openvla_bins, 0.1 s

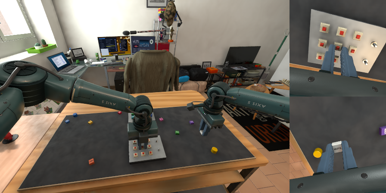R 269 158 542, 0 85 53, -10 -53 84, 18. L -9 210 504, 0 85 53, 99 -7 12, 13. Base. Camera 496, 0 -85 -53

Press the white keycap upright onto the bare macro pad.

117 128 125 128 140 136 0 128 123 125 128 128 128 47 128 128 128
